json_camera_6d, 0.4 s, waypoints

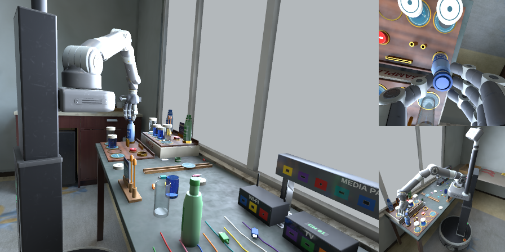R -426 -62 1592, -10 98 19, -60 -21 77, 34, tips 0 -28 176, 30 23 177, 0 29 179, -30 24 177. Base. Camera 421, 8 -98 -15
{"arm": {"position": [-0.426, -0.062, 1.592], "rotation": [-0.790, 0.034, -0.612, -0.604, -0.209, 0.769], "gripper": 0.034, "thumb": [0.000, -0.028, 0.176], "index": [0.030, 0.023, 0.177], "middle": [0.000, 0.029, 0.179], "ring": [-0.030, 0.024, 0.177]}, "base": [0.000, 0.000, 0.000]}

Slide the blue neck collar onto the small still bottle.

{"arm": {"position": [-0.427, -0.044, 1.593], "rotation": [-0.786, 0.033, -0.617, -0.609, -0.206, 0.766], "gripper": 0.019, "thumb": [0.000, -0.024, 0.175], "index": [0.030, 0.023, 0.177], "middle": [0.000, 0.021, 0.177], "ring": [-0.030, 0.024, 0.177]}, "base": [0.000, 0.000, 0.000]}
